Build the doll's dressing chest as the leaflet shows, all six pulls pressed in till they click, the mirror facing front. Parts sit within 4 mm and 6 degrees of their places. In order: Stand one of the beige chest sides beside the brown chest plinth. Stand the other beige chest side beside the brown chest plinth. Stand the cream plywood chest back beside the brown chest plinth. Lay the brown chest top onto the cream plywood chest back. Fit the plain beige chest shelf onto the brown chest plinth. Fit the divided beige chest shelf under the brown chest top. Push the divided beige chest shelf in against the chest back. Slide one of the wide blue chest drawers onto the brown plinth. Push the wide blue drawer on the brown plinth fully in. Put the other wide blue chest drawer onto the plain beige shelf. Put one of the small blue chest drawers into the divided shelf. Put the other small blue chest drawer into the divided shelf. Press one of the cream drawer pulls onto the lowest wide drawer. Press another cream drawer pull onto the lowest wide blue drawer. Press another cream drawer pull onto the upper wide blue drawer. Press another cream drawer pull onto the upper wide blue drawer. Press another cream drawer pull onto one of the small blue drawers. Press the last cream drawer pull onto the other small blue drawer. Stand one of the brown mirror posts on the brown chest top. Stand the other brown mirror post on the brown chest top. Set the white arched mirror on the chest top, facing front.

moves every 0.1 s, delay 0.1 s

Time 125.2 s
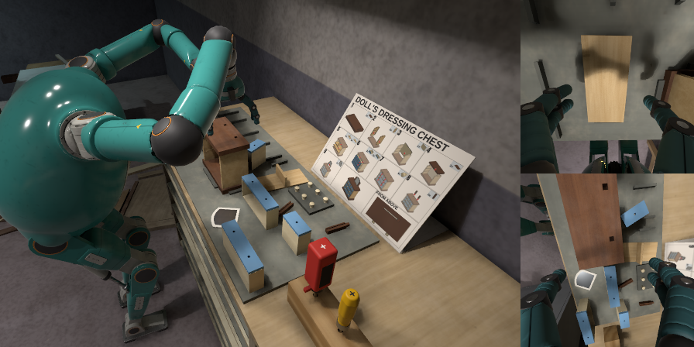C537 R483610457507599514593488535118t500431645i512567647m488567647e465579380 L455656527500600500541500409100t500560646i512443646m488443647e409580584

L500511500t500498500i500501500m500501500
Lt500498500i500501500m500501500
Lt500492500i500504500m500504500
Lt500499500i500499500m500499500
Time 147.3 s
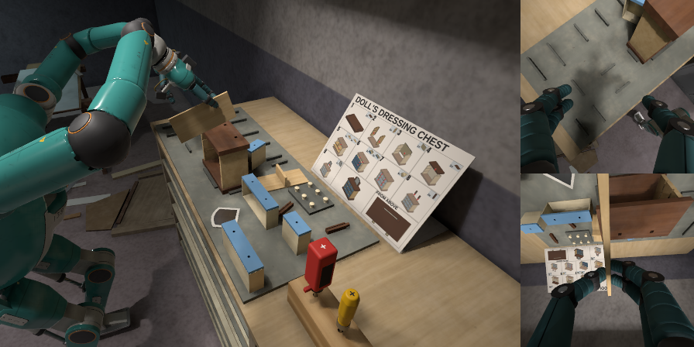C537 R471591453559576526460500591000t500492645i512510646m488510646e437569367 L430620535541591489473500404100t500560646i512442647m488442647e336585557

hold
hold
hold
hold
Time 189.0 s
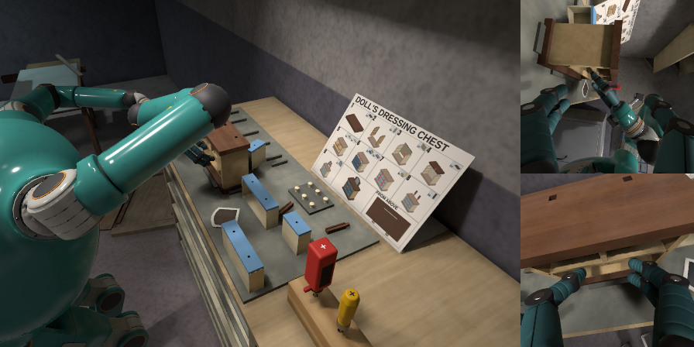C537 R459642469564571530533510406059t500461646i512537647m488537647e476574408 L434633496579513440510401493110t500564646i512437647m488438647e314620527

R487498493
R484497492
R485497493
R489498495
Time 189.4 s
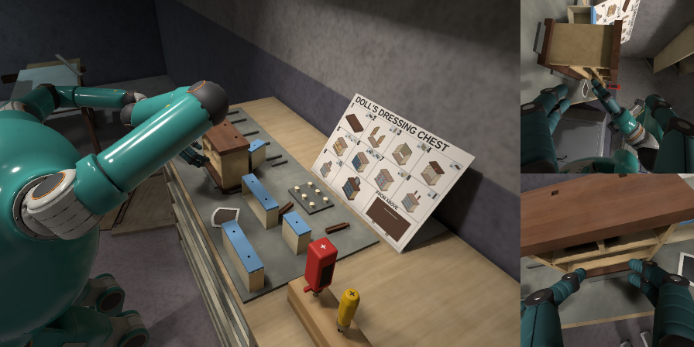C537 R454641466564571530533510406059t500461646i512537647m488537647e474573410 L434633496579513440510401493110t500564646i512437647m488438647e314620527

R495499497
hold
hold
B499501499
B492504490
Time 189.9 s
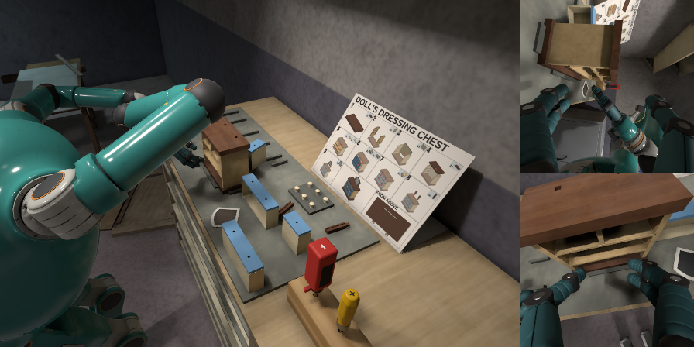C537 R452641465564571530533510406059t500461646i512537647m488537647e474573411 L434633496579513440510401493110t500564646i512437647m488438647e314620527

B479510475
B465517458
L496498498500500499500 B456523447
B452525441
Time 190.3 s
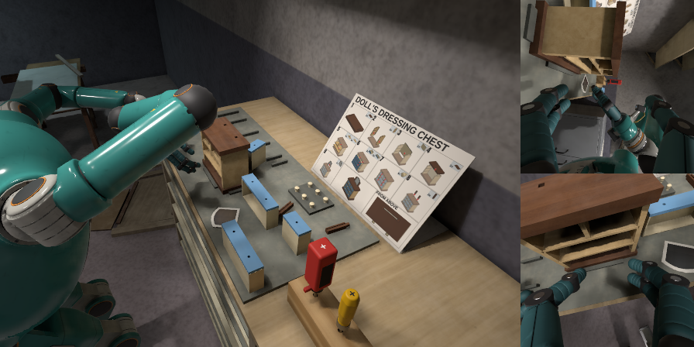C537 R447641454566571524524510403059t500461646i512537647m488537647e461573395 L432633486573513433509401492110t500564646i512437647m488438647e315620528

B453524443
R501501501 B460520452
B473514466
B487506484
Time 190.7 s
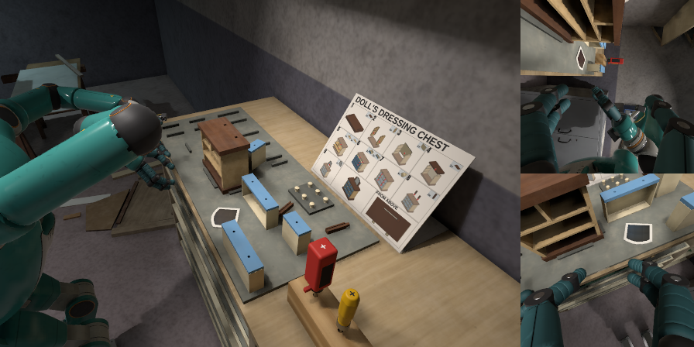C537 R434641435569571514509510401059t500461646i512537647m488537647e441573376 L424633469562512423507401491110t500564646i512437647m488438647e316620529

hold
hold
hold
hold
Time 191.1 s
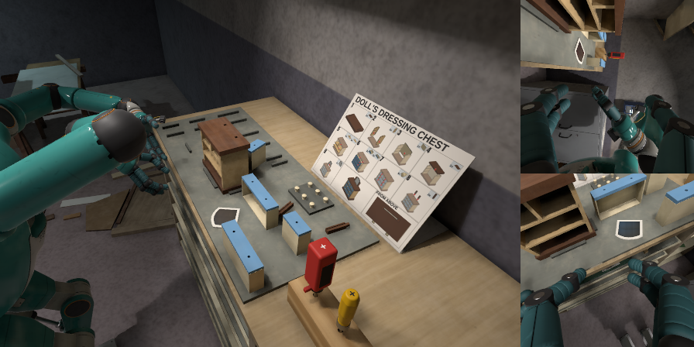C537 R434641434569571512507510401059t500461646i512537647m488537647e441573376 L425633468561512422508401491110t500564646i512437647m488438647e316620529

hold
hold
hold
R504494499504503498500t500507500i500493500m500493500
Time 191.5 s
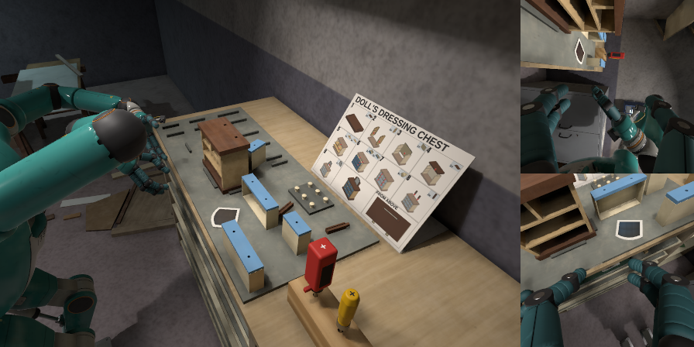C537 R434641434569571512507510401059t500461646i512537647m488537647e441573376 L424633468561512422507401491110t500564646i512437647m488438647e316620529

R509488498510507496500t500512500i500488500m500488500
R517486497516511493500t500512500i500488500m500487500
R524489496522515490500t500502499i500499499m500498499e501494493
R533500495527516489500t500507498i500495499m500494498e503500493
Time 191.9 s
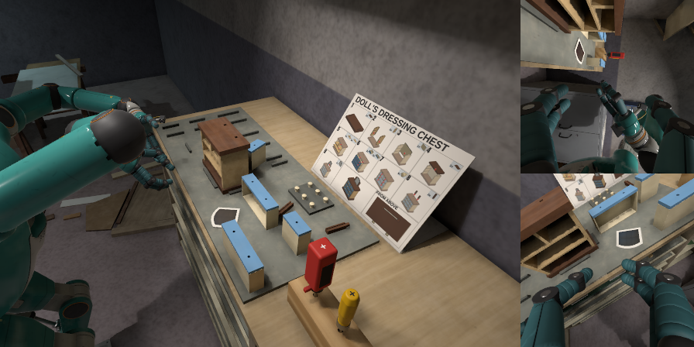C537 R441636433578561516494532405038t500472646i512527647m488526647e441571373 L424633468561512422507401491110t500564646i512437647m488438647e316620529

R539509494530516489500t500504500i500496500m500496500e509513491
R543516493533515489500i500496500
R544518493534513488500t500500501i500499500m500501500
R545518493535512488500t500508498i500494499m500494498
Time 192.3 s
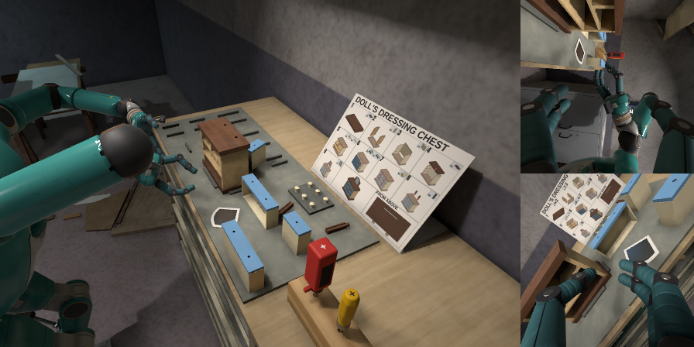C537 R459641430590537520485573434031t500475646i512524646m488523647e446581368 L424633468561512422508401491110t500564646i512437647m488438647e316620529

R544517493536510488500t500501500i500498500m500499500
R544517493536507488500t500505498i500497499m500495499
R543517494535505489500t500498501i500501501m500501501
R539514496529504491500t500498501e506536485
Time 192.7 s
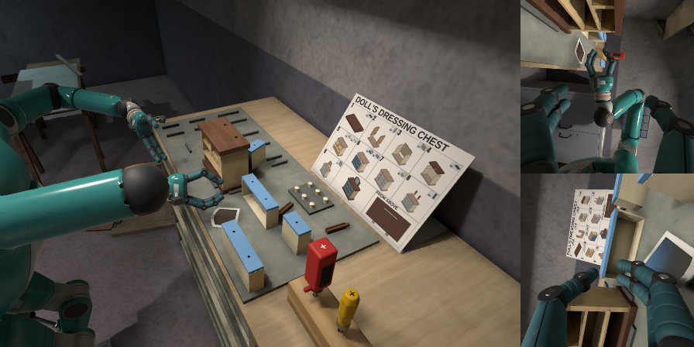C537 R478647427597510521494598481024t500480644i512521646m488520646e451598362 L424633468561512422508401490110t500564646i512437647m488438647e316620529

R534510498520503493500m500502501e503527490
R527505501511501496500e501512495
R519502503
R510500503
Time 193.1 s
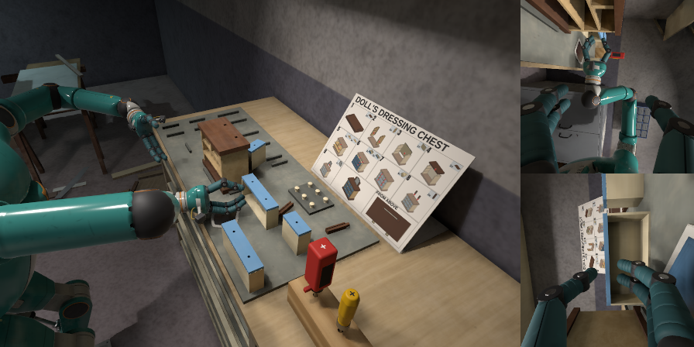C537 R490650427598499519500600501028t500477646i512522647m488521647e451605360 L424633468561512422507401490110t500564646i512437647m488438647e316620529

hold
hold
R500499500
hold
hold
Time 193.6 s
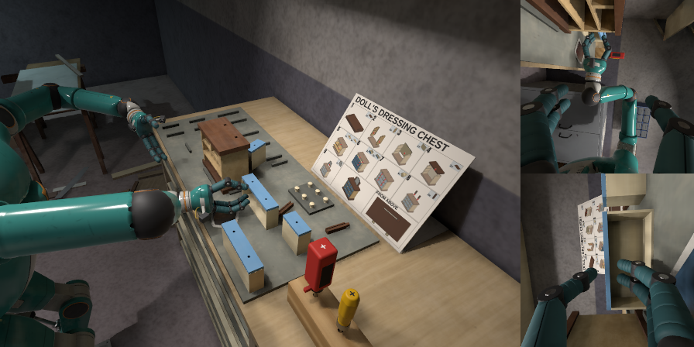C537 R491650427598500519500600501028t500477646i512522647m488521647e451605360 L424633468561512422507401491110t500564646i512437647m488438647e316620529

hold
R505500502500501500500
R511499503
R514500504
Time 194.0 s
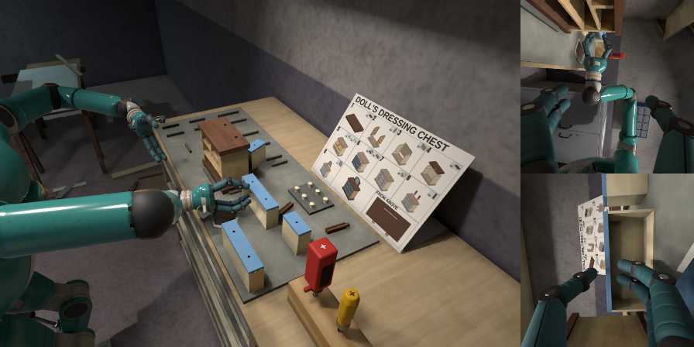C537 R493650428598500518500600501028t500477646i512522647m488521647e451605360 L424633468561512422507401491110t500564646i512437647m488438647e316620529

R515500503
R514500503
R512500502
R507500502
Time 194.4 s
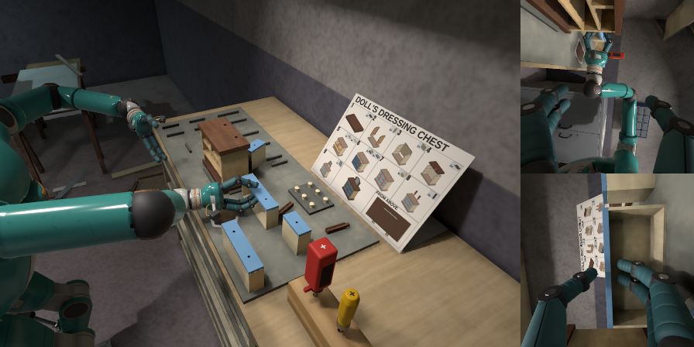C537 R499650429598500518500600501028t500477646i512522647m488521647e451605360 L424633468561512422507401491110t500564646i512437647m488438647e316620529

hold
R500500500
Rt500505500i500495500m500495500
Ri500494500
Rt500505500m500495500
